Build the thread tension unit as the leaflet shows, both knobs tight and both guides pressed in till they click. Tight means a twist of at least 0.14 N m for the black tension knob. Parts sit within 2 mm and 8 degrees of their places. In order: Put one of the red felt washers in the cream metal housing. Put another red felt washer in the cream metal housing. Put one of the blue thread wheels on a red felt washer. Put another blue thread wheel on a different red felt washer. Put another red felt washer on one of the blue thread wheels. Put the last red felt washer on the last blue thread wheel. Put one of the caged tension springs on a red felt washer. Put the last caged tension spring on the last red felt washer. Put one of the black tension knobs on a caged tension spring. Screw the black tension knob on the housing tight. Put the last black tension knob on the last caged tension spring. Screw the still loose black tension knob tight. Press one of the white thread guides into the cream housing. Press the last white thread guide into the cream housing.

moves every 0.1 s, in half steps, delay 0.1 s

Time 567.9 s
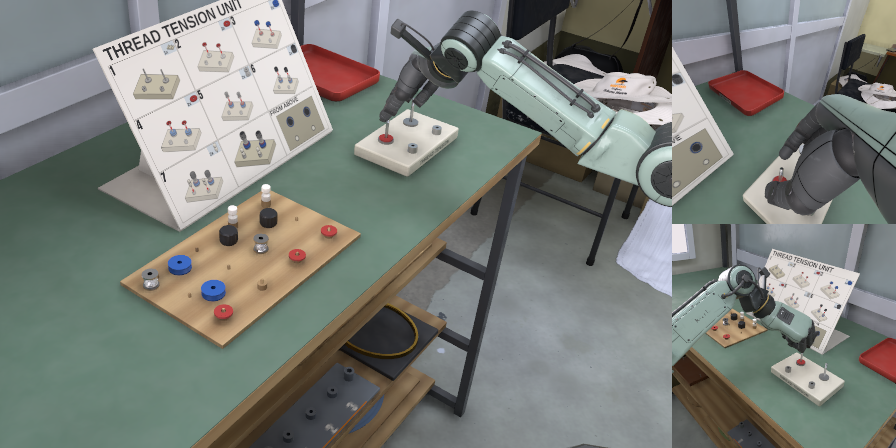C536 R532654549453587513526500597020t519529649i520583650m508553589r487549580e627633473

R470502407500480500500
R471524403500476500500
R470528405498476500500
R472530406498476500500
R470530405498476500500
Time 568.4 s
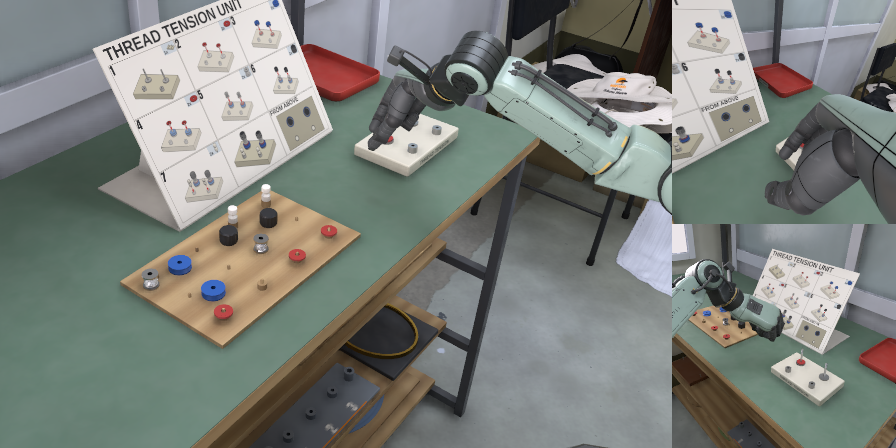C536 R524656523452588504506499600020t519529649i520583650m508553589r487549580e632634467

R471532403498476500500
R470530405498478500500
R472530408498480500500
R475528414498484500500
R479522427500488502500
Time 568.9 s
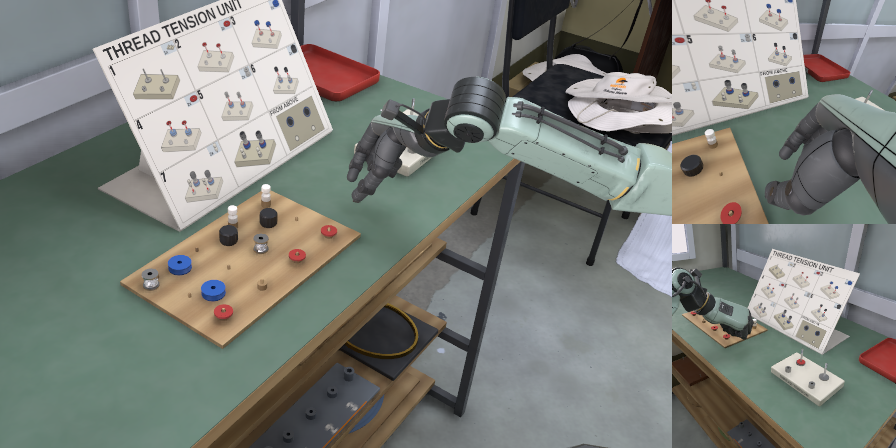C536 R517664497453588494486499599020t519529649i520583650m508553589r487549580e635634464

R482518444500492502500
R490512464498496500500
R496504487
hold
hold
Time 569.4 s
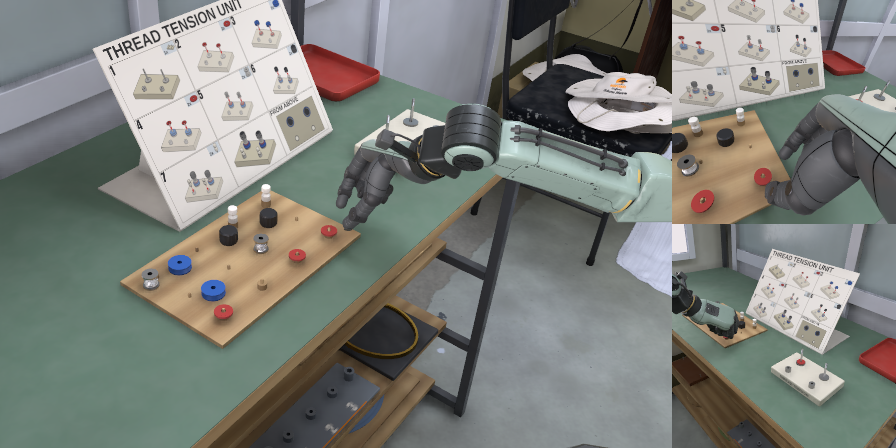C536 R514668486453588492481499598020t519529649i520583650m508553589r487549580e635634462

R498502500
R482514497
R469526494
R472532495
R484532497
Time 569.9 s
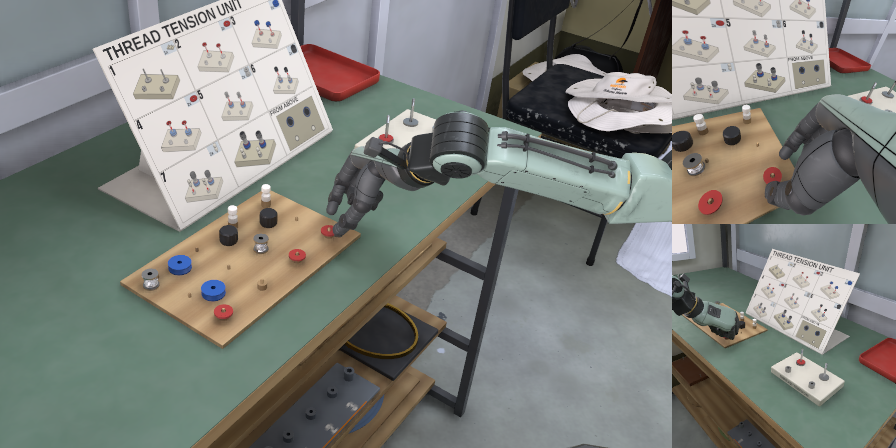C536 R509671485453588491481500598020t519529649i520583650m508553589r487549580e631634462

R494518499
hold
R502500500
hold
Rt500503500i500497500
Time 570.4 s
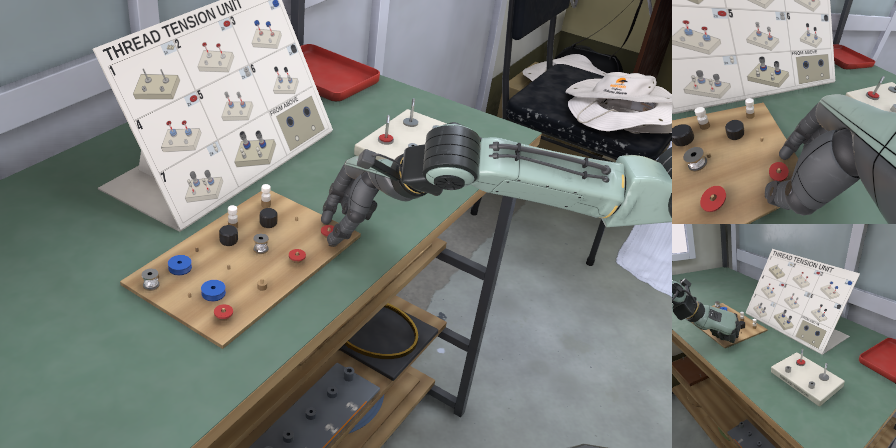C536 R508675485453588491481500598020t519529649i520583650m508553589r487549580e630634462

R500502500t500506500i500493500
R500504500t500506500
Rt500505500i501493500
Rt500505500i501493500
Rt500502499i501497499
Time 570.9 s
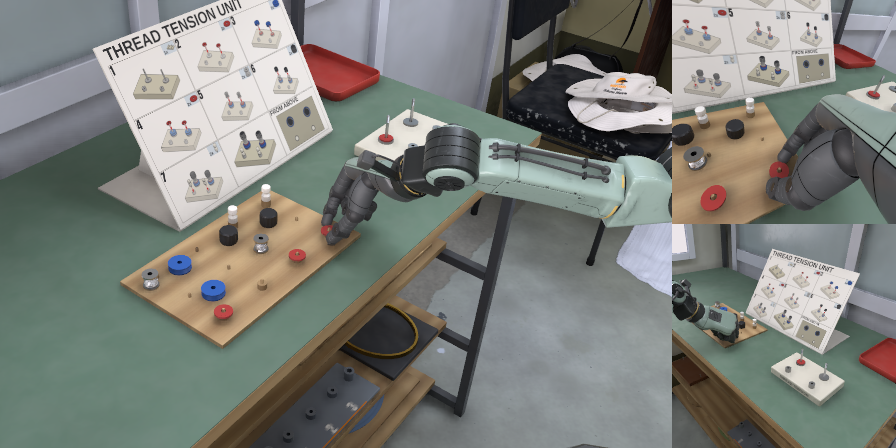C536 R508675485453588491481500598011t520534649i521576651m508553589r487549580e630634462

Ri500497499m500500499r500500499
Rm500500498r500500498
Ri500498499m500500497
Rr500500498
hold
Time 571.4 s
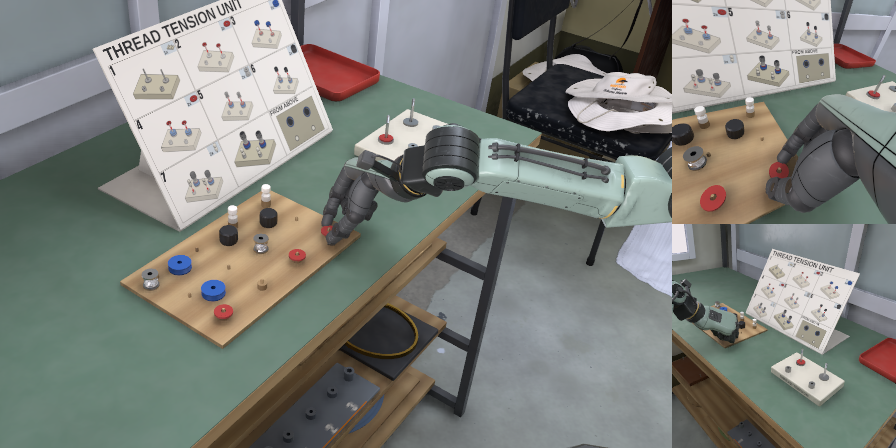C536 R508675485453588491481500598011t520534649i521575650m508553587r487549578e630634462

hold
R498498500
R500486500
R501470504
R509460520500502500500
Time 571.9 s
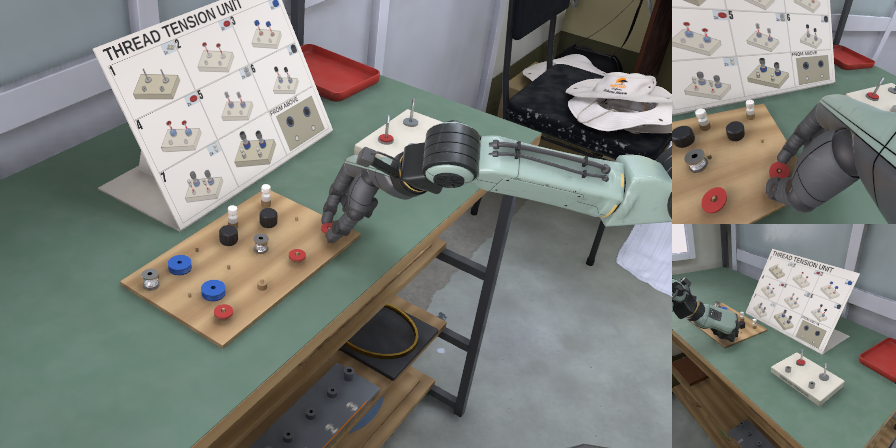C536 R508673485453588491481500598011t520534649i521575650m508553586r487549577e630634462

R517456540500506500500
R529462564500512500500
R536472582500516500500
R541480589500518500500
R543484591500520500500
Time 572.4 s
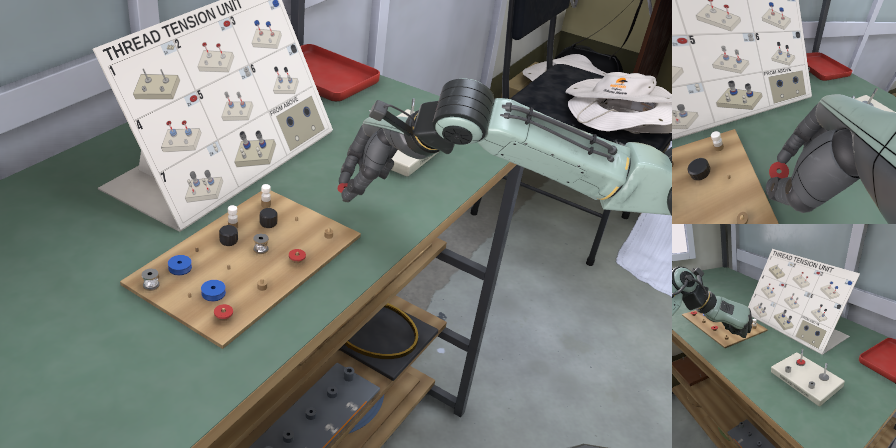C536 R515663501452588495491500600011t520534649i521575650m508553586r487549577e632634464

R543486591502522500500
R541486589502524500500
R541486589500526498500
R541486591502526498500
R541486591502526500500
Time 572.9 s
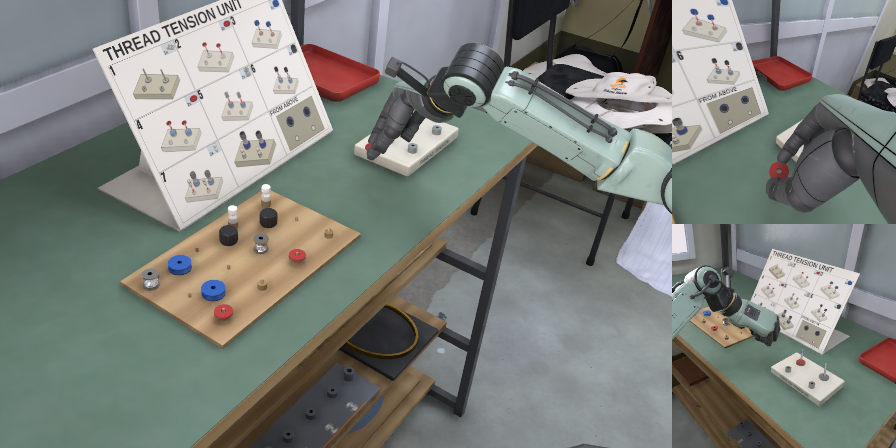C536 R526659527453588505512501599011t520534649i521575650m508553586r487549577e633634467

R541486591502526500500
R541484591502524498500
R539484590500522498500
R539486590500522500500
R539488590502520500500
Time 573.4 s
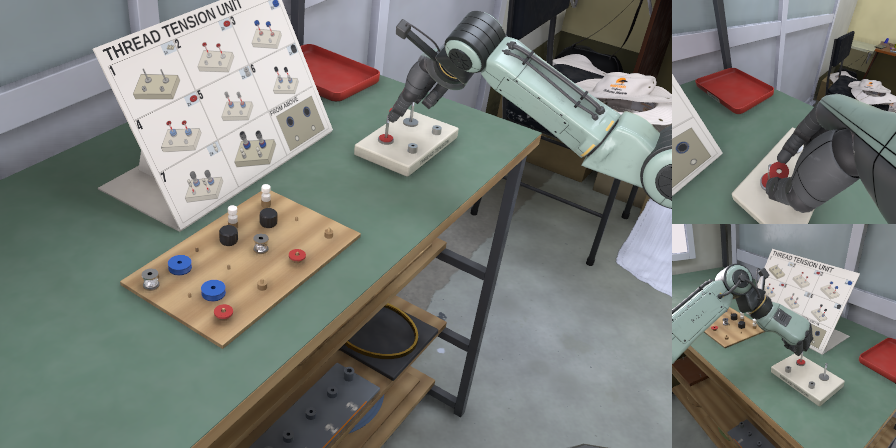C536 R538655553455588516534501594011t520534649i521575650m508553586r487549577e629633473

R538496582502516498500
R532504571502512498500
R522514549502508500500
R511520526500506500500
R504516511
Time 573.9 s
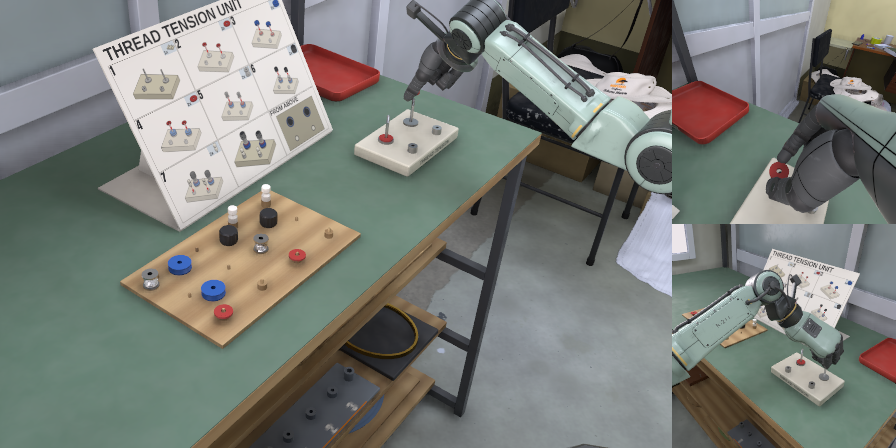C536 R546656572457588521545501589011t520534649i521575650m508553586r487549577e626631479

hold
hold
hold
R502502500
R504504503
R502506502
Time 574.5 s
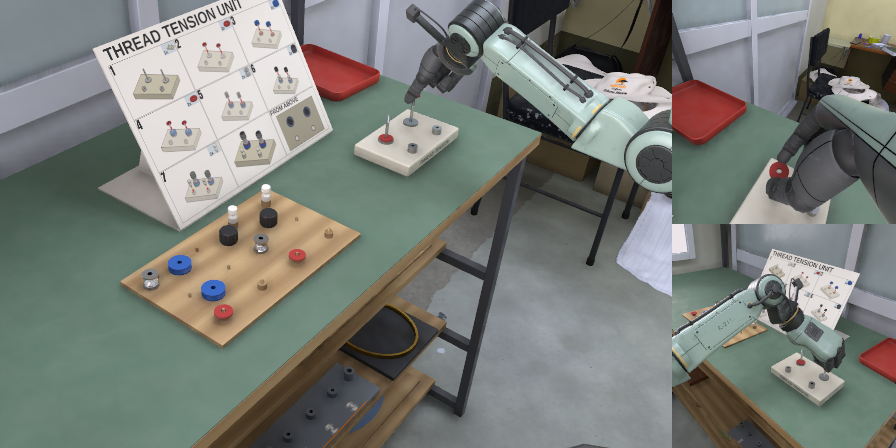C536 R547658573457588522546500589011t520534649i521575650m508553586r487549577e626631480

R500508500
R500510500
R500510500
R500510500
R500510500
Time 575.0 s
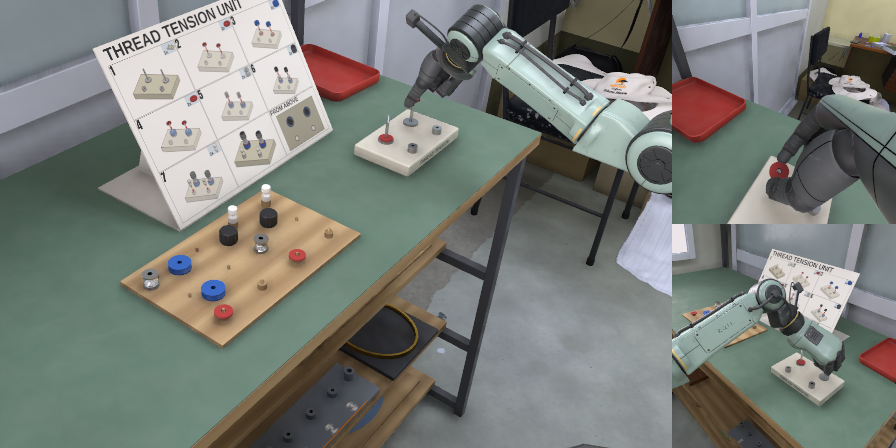C536 R547661573457588522546500589011t520534649i521575650m508553586r487549577e626631479

R500512500
R500512500
R500510500
R500510500
R500510500
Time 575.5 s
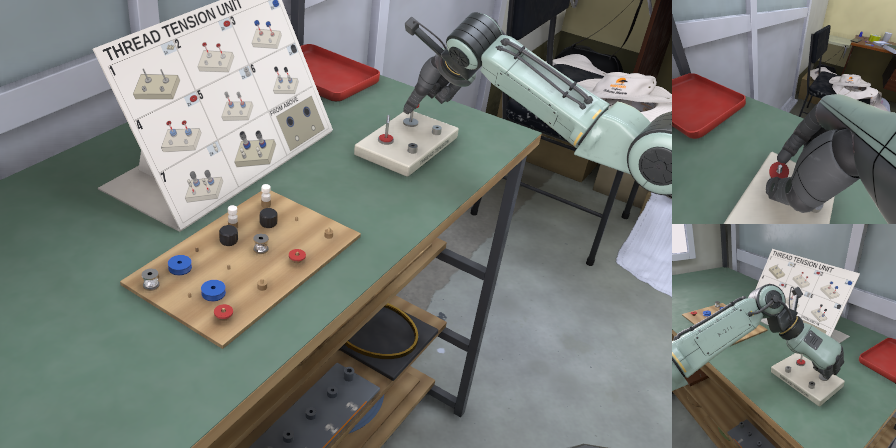C536 R547664573457588522546500589011t520534649i521575650m508553586r487549577e627632479

R500510500
R500510500
R500512500
R500512500
R500510500
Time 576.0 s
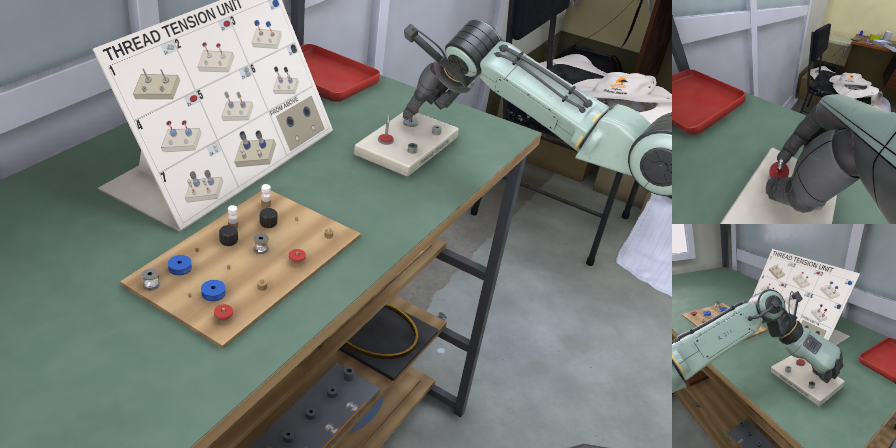C536 R547667573457588521546500589011t520534649i521575650m508553586r487549577e627632479

R500510500
R500510500
R500510500
R500512500
hold
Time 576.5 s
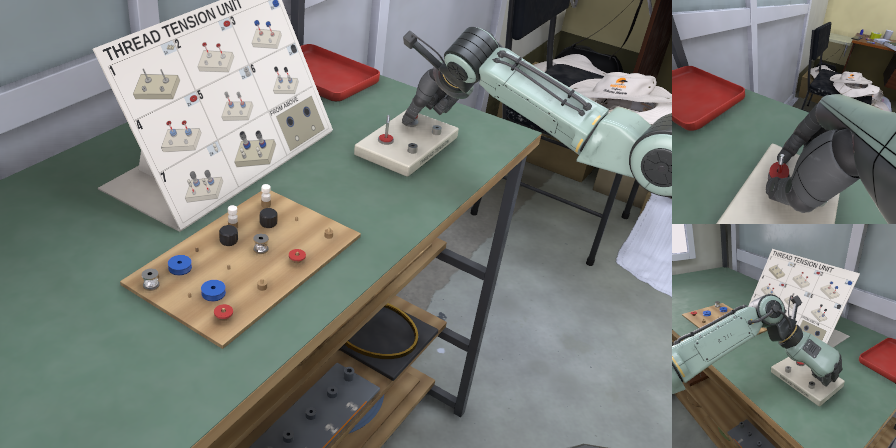C536 R547670573457588522546500589011t520534649i521575650m508553586r487549577e627632479

R502504500
hold
R500500500
hold
Rt500501500i500499500
